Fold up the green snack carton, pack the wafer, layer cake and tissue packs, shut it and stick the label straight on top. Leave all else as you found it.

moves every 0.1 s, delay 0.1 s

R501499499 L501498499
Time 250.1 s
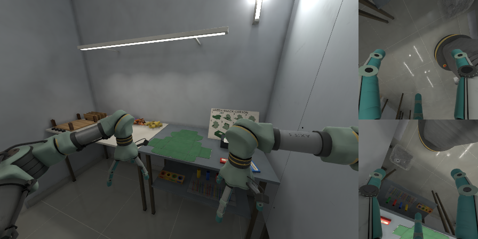C518 R544593327500600500404500529142t500418647i571541647m429541647e603529288 L445595360500600500596500471142t500582647i571459647m429459647e391553319 E517518

B502502500
B506506500
R500499499 L500499499 B513513499
B520520499
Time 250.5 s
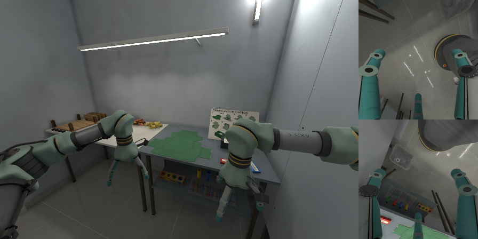C518 R544592328500600500404500529142t500418647i571541647m429541647e602529290 L445594361500600500596500471142t500582647i571459647m429459647e390554320 E517518

B526527498
B532532498
B537538498
B542543498
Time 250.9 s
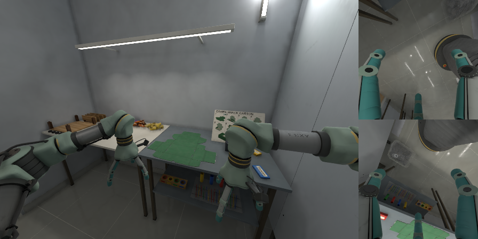C518 R544593328500600500404500529142t500418647i571541647m429541647e602529289 L445595361500600500596500471142t500582647i571459647m429459647e391554320 E517518

B546547497
B550549497
B552552497
B553554497
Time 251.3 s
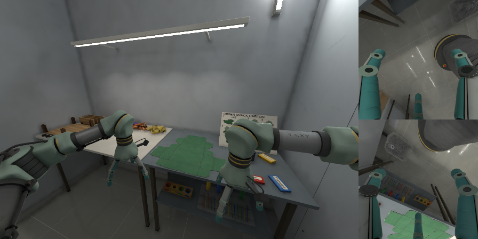C518 R544593328500600500404500529142t500418647i571541647m429541647e602529288 L445595360500600500596500471142t500582647i571459647m429459647e391553319 E517518

B554554496
B553553497
B552552497
B550551497
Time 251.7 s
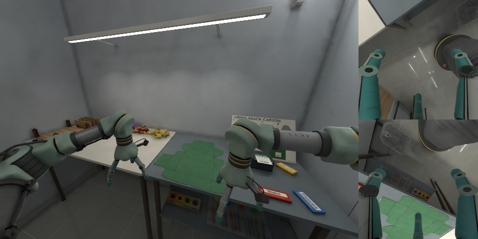C518 R544593327500600500404500529142t500418647i571541647m429541647e603529288 L445595360500600500596500471142t500582647i571459647m429459647e391553318 E517518

B547548497
B543544497
B538539498
B533533498
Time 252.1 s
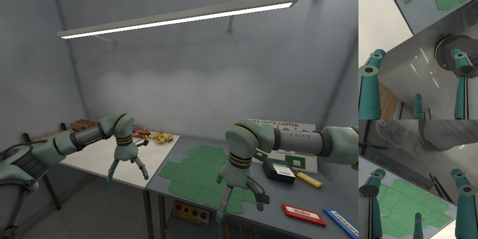C519 R544593327500600500404500529142t500418647i571541647m429541647e603529287 L446595359500600500596500471142t500582647i571459647m429459647e391553318 E517518

B527527498
B522521498
B515515499
B508508500
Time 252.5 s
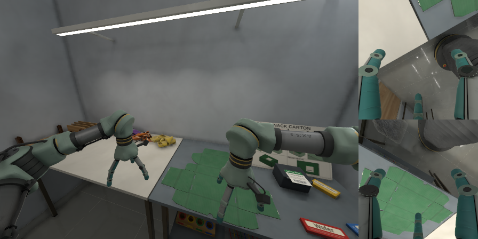C519 R545593327500600500404500529142t500418647i571541647m429541647e604529287 L446595359500600500596500471142t500582647i571459647m429459647e391553318 E517518

hold
hold
hold
hold
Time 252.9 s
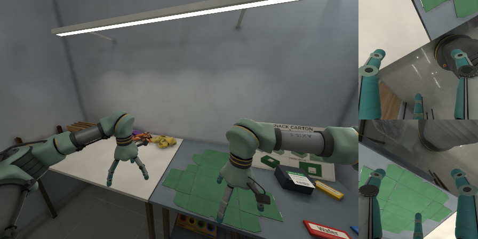C518 R544592327500600500404500529142t500418647i571541647m429541647e603529288 L445594360500600500596500471142t500582647i571459647m429459647e391553319 E517518

hold
hold
hold
hold
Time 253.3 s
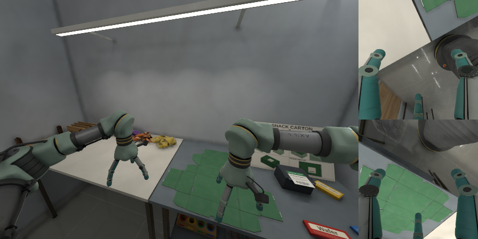C518 R544593327500600500404500529142t500418647i571541647m429541647e603529288 L445595360500600500596500471142t500582647i571459647m429459647e391553319 E517518

hold
hold
hold
E497503
E481522
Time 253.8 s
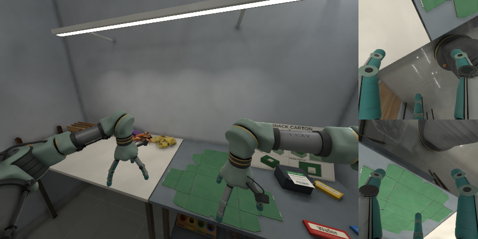C518 R544593327500600500404500529142t500418647i571541647m429541647e603529288 L445595360500600500596500471142t500582647i571459647m429459647e391553319 E517518

E454551
E426582
E411598
E417592
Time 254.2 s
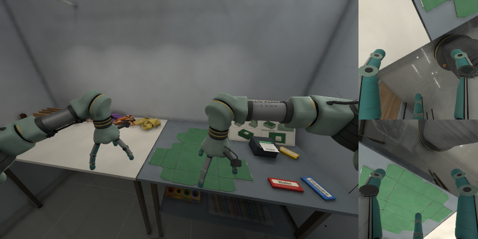C533 R520588337500600500400500506142t500418647i571541647m429541647e586524312 L417590346500600500600500494142t500582647i571459647m429459647e373548293 E504533

E442565
hold
hold
hold
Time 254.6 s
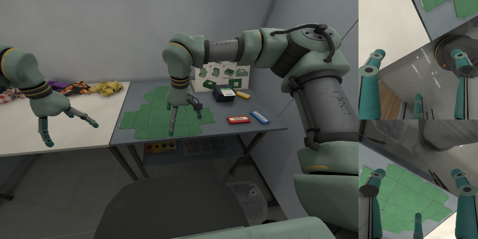C546 R499584341500600500401500486142t500418647i571541647m429541647e569520330 L396586329500600500599500514142t500582647i571459647m429459647e364545269 E492546

hold
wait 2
R510503515503500501500t500503500i497499500m503499500 L505501513505484497500t500497500i497502500m503502500
R519507531506500501500t500512500i490494500m510494500 L508503527510467493500t500488500i490506500m510506500
R530512550510500501500i490494500m510494500 L512507543516448488500t500488500i490506500m510506500
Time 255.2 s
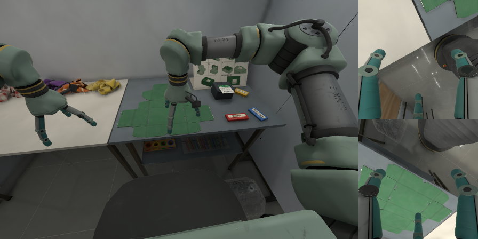C546 R500584343500600501401500486142t500420647i569540647m431540647e570521330 L396586331501600502598498521142t500580647i569460647m431460647e364546270 E492546

R536515561512500502500t500510499i491495499m509495499 L514509552519437485500t500490500i491505500m509505500
R539516567513500502500t500506499i491495499m509495499 L516510557521430484500t500494500i490505500m510505500
R540516569514500502500t500505500i490494500m510494500 L517510559522427483500t500495500i490506500m510505500
R541516570514501502500t500505500i490494500m510494500 L518510560523425483500t500495500i491506500m509506500e521543528
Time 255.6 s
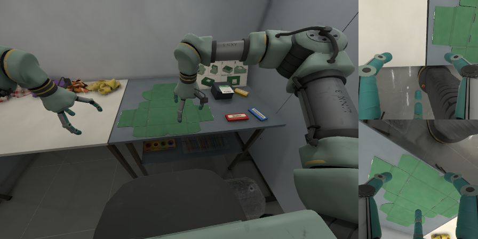C546 R510589362498599513401500486114t500434646i555532646m445532646e578525330 L400589347507597524564477573114t500566647i556468647m444468647e366557274 E492546

R542517571515501502500t500507500i489494500m511494500 L519510562523424482500t500494500i492505500m508505500
R543517572515501502500t500508500i490494500m510494500 L519510564518424478500t500493500i496502500m504502500e533528541
R543518572515500502500t500509500i490494500m510494500 L519510566513425472500t500492500i497501500m503502500e535509544
R543517572515500502500t500509500i490494500m510494500 L519510567509426466500t500501500i497502500m503502500e537493546
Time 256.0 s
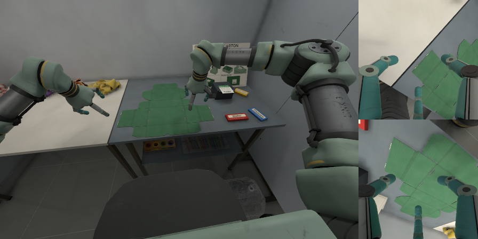C546 R522595384496596527401500486089t500442646i543525647m457525647e584532330 L405593367496588546488453588096t500559647i547473647m453472647e375567285 E492546

R542517571515500502500t500509500i490494500m510494500 L519509567507427462500t500491500i482510498m518510498e539483546
R538515564514500501500t500508500i490494500m510494500 L518509567506428461500t500497500i499500500m501500500e545480548
R532513555512500501500t500512500i490494500m510494500 L517508567506429461500t500496500i504498500m496498500e551483547
R522508537509501501500t500512500i496497500m504497500 L515507560505436464500e552486543
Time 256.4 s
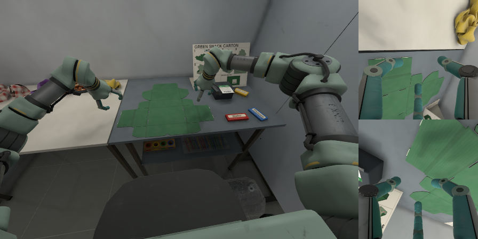C546 R534600406494591541401500486063t500453646i531518647m469518647e585539330 L410597388494587548416469545080t500553647i540477647m460477647e387561299 E492546

R512504520t500512500i496498500m504498500 L513506550505445470500e550493536
Rt500503500i497499499m503499499 L509504533504462479500e537496525
R501498501501500500500t500509497i484491494m516491494
Rt500505500i499500500m501500500 L502499506
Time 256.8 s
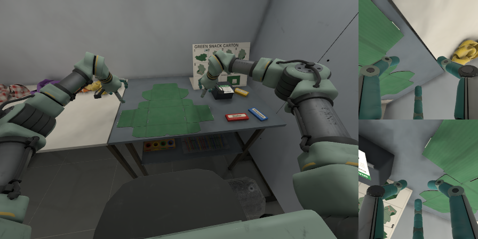C546 R538602414494589546401500487047t500465646i526515646m474515646e585542330 L414599403493587549400497491090t500553647i546474647m454474647e399559308 E492546

Rt500503501 L500498501
Rt500500501i502501501m498501501
Ri504502501m496502501
Rt500501500
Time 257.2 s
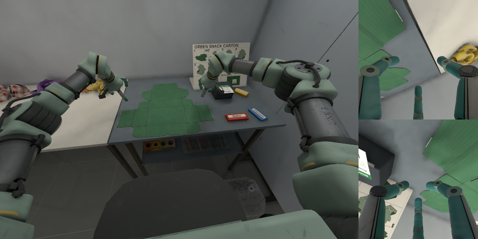C546 R538602414494589546401500487040t500469646i523514646m477514646e585542330 L414599405493587549401500487090t500553647i546474647m454474647e399559308 E492546

hold
R499498498 L500498498
R499497497 L500497497
L500496497
hold
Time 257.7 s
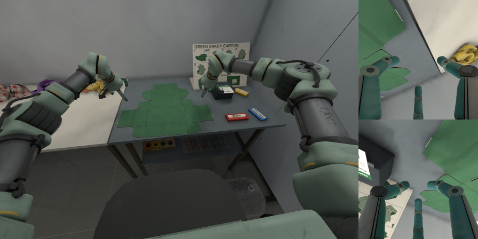C546 R538602414494589546401500487044t500470646i526515646m474515646e585542330 L414599405493587549401500487090t500553647i546474647m454474647e399559308 E492546

hold
hold
R500500499 L500501498
R500509499 L500510499
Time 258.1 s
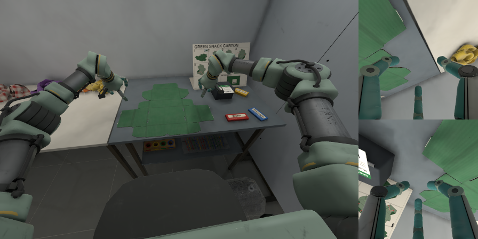C546 R538601414494589546401500487044t500470646i526515646m474515646e585542330 L414598404493587549401500487090t500553647i546474647m454474647e399559308 E492546

R500520500 L500521499
R499533500 L499533499500499500500
R499540500 L499540499
R499538500 L499539499
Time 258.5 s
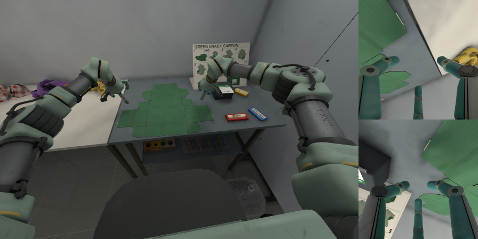C546 R538610414494589546401500487044t500470646i526515646m474515646e584546331 L414607405493587549401500486090t500553647i546474647m454474647e399564308 E492546

R500531497 L500532497499500500500
R501520489497500500500 L501520488497500499500e499506499
R502510479494500499500 L503511478493500499500e494498496
R503504472491500499500 L503505470491500499500
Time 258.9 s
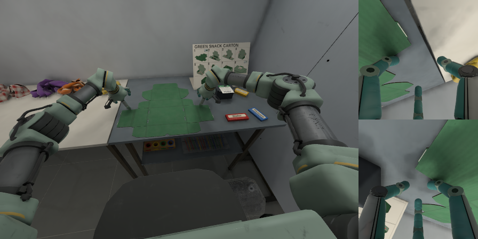C546 R538618412494590544401500487044t500470646i525515646m474515646e585551331 L414615402493588547401500486089t500553647i545474647m454474647e398567306 E492546

R504501467490500498500 L504504465489500498500
R504501465489500498500 L504504462488500498500
R505501463489500498500 L505504460487500498500i503499500
R504501462488499498500i502500501 L505504459486500498500i504499500
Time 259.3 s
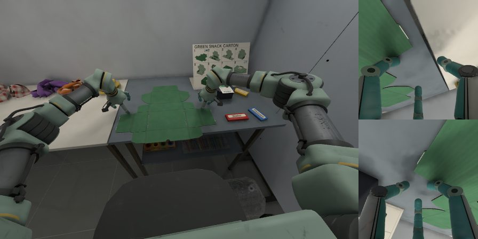C546 R539619402496594534401500487043t500470646i525515646m474515646e588549330 L415617392495593536401500486088t500553647i543474646m454474647e394565304 E492546

R505501461488500499500 L505504458486500498500i505499500
R504501462488500499500i503500501e506492497 L504504459487500499500i506499500
R504501465489500499500 L504503461488501499500i506499500
R504501468492500499500i504501501 L504503464491500499500i506499501
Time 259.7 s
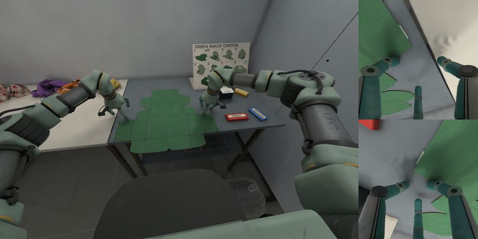C546 R541620390497597522401500486043t500470646i524514646m474515646e591546328 L417618379497597523401500486089t500553647i544474646m454474647e390564301 E492546

R503500473495500499500 L504502469494500499500i506499501
R502500480i505501502 L503501478
Li506499500
hold
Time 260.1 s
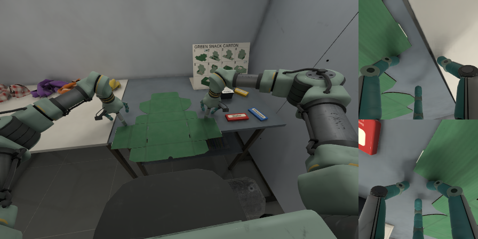C546 R542620384498598518401500486043t500470646i525514646m474515646e594545327 L418619371498598518401500486090t500553647i546473647m454474647e386564298 E492546

Ri505502501
hold
hold
R501496500499498504500i506502502 L501488490499501501500
R502492501498495508500 L503477479497500501500
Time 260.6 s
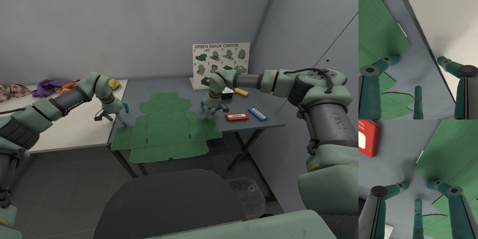C546 R542620383497598517401500486044t500470646i526514646m474515646e594545327 L418619370498599517401500486091t500553647i547473647m454474647e386563298 E492546

R504488502497492514500 L506473462494500502500i503500500
R505484503497491517500i501501500 L510478447492500503500i498500500
R505481504497489521500i497499499 L513489436489500504500i496501500
R504481505497488523500 L515498434489500504500
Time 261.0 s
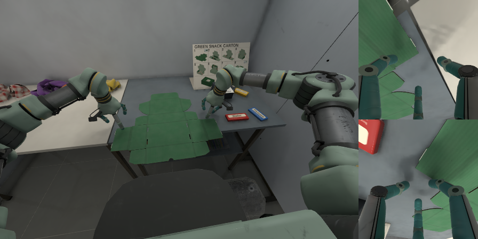C546 R542616384480597513404483478046t500470646i529516648m474515646e600547324 L420612357495599510401497486091t500553647i548473647m454474647e381558294 E492546

R501483505496487525500i497499499 L513508441489499504500
R498486505496487525500 L511515453491499503500
R493490504496487525500 L507518470i499500500
R489493503496487525500 L504517483
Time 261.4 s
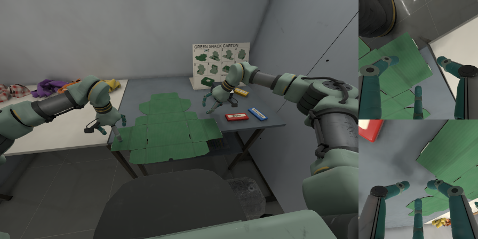C546 R541611386455589504415458467044t500470646i526515647m474515646e603552322 L424615341491600500401492486090t500553647i547474647m454474647e378559292 E492546

R485497503496487525500 L501514493
R482499502496487525500 L500510497500500500500
R481501502496487525500 L500505498505500501500
R481502502496487524500 L500502497509500501500
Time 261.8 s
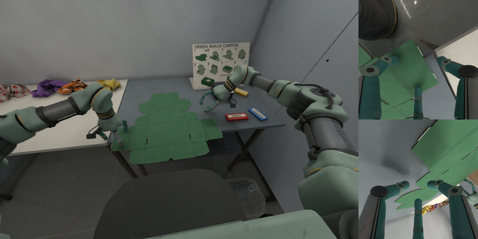C546 R536611386433574492435436459044t500470646i526515647m474515646e598559324 L424619339491600500401491486090t500553647i546474647m454474647e378562291 E492546

R482502502496488522500 L500500495514500502500
R483502502497489519500 L500499495517500502500
R485501501497491516500 L500499495517500503500
R488500500498494513500 L500499495516500502500
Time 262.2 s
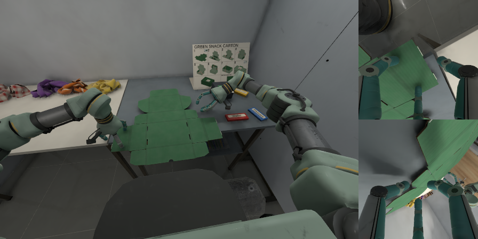C546 R530611387421557480456422455044t500470646i526515647m474515646e586565330 L424619339489598515402492484090t500553647i546474646m454474647e375563287 E492546

R492499499499496509500 L500500497511500502500
L500500498
hold
hold
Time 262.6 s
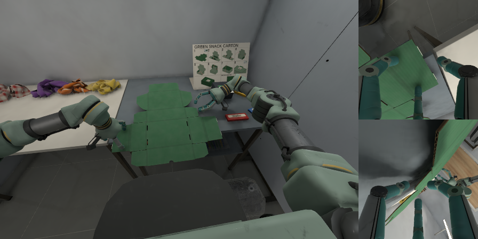C546 R529611388417551476463419455044t500470646i526515647m474515646e579568332 L425619338488596524402492484090t500553647i546473646m454474647e373564285 E492546

hold
Li499500501
Lm500499500
hold
R499498496
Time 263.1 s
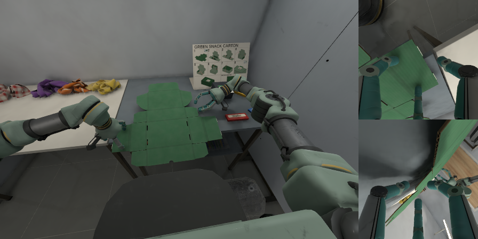C546 R529611388417551476463419455044t500470646i526515647m474515646e578568332 L424619338488596524402492484090t500553647i546473647m454474647e373564285 E492546

R499498495 Li499500500
hold
hold
hold
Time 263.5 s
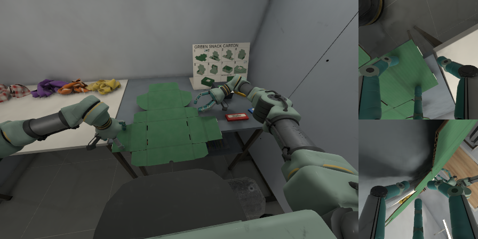C546 R528611387417551476463419454044t500470646i526515647m474515646e580568332 L424619338488596524402492484090t500553647i546473647m454473647e373564285 E492546

hold
R484499494
R469499491 Li498500501
R458499489
R458499489503499500500
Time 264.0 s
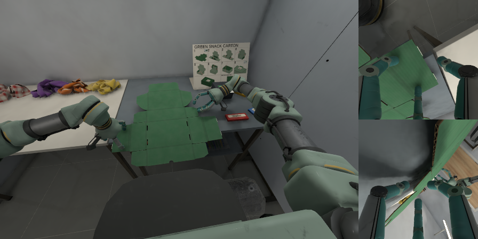C546 R523611386417551476463419454044t500470646i526515647m474515646e582568331 L424619338488596524402492484090t500553647i546473647m454473647e373564285 E492546

R470497487516495501500 Li498500500
R483495485531490503500
R496495484543485504500
R502495485549482504500 Li498501500
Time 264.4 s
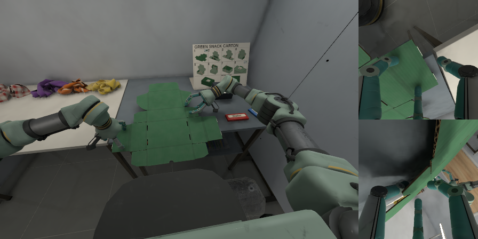C546 R514611383418554480468428439044t500470646i526515647m474515646e590569328 L425619338488596524402492484090t500553647i546473647m454473647e374564284 E492546

R505493484555481503500 Lm501500500
R506491483560482503500
R507489481561480506500 L500501500499500500500
R509490481559477509500 L500502501496500500500
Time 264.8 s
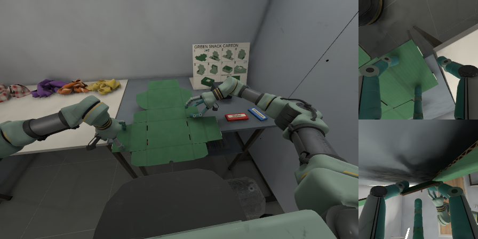C546 R515610378418557497485474404044t500469647i521518646m474515646e604572319 L424619338488596524402492484090t500553647i546473647m454473646e373564285 E492546

R511495484553469509500i505498501e516524480 L500503502491500499500
R512502487548463507500i509495501 L499505504485500499500i501500500
R511508490545459503500t500504499i511494501 L499507505481500498500
R510511490545458501500i512494501 L499508505479500498500m500500501
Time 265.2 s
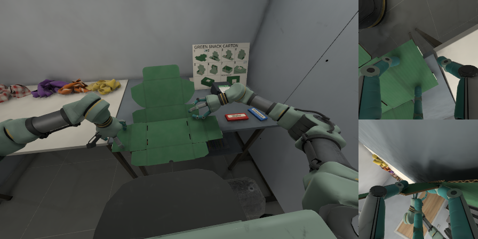C546 R518609374413550500517529406044t500468647i520518646m474515646e607578315 L424619339489598516402492484089t500553647i545474646m454473646e375564288 E492546

R507510488551461501500t500505499i510496501 L499508503482500498500i501499500
R505508486558464502500i510495501 L499507501486500499500
R504506484565464502500t500505499 Lm499500501
R503504483567465500500i508496501 Li501498501
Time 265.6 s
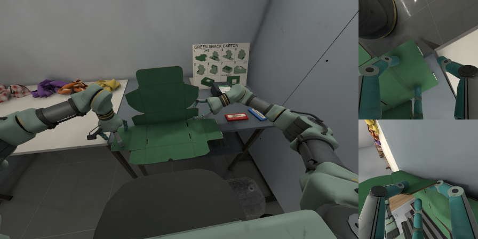C546 R521612370414551492547571447045t500469647i526516646m474515646e608580313 L424620340493600499401493486089t500553647i546474646m455474646e379562291 E492546

R502502486555473498500i506496501
R501501490538483498500t500505499 L499506498m498500501
Ri504497501 Lm498500502
R500499497507497499500i503497500 Li499501500
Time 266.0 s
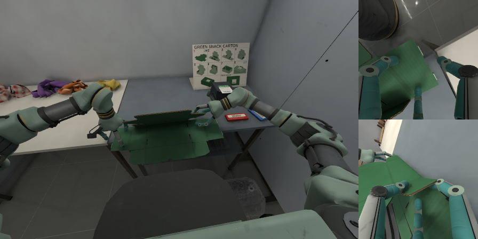C546 R522614367417555498555583506046t500469647i529514647m474515646e612581310 L424620340493600498401493486090t500553647i547473647m455474646e379562292 E492546

R500497500491504500500i502497500
R499496502478509500500
R499495503467514500500t500505498i502498500
R499495504463516500500i501498500
